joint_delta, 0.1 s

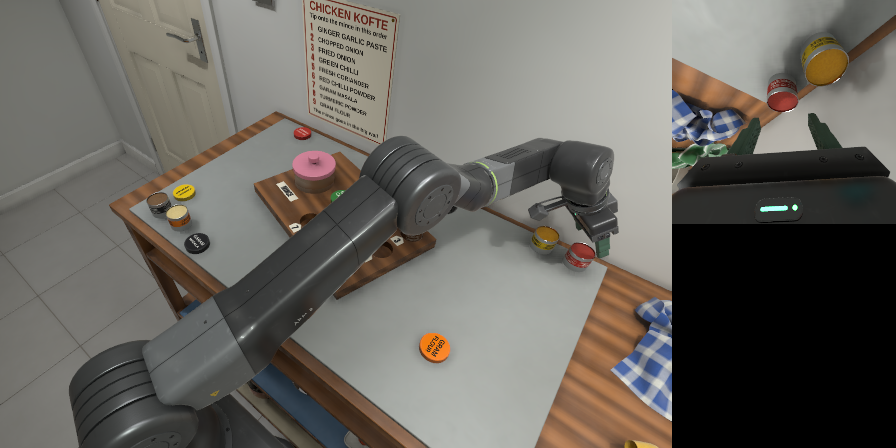R joints 17 75 22 -16 57 34, 844 -366 99, 35 -36 -87, 71 70 0, 68. Torso joints 493. Base. Camera 79 -293 701, 55 44 -71, 63 -78 0

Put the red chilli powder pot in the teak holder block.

R500501503500496501501 B500500500
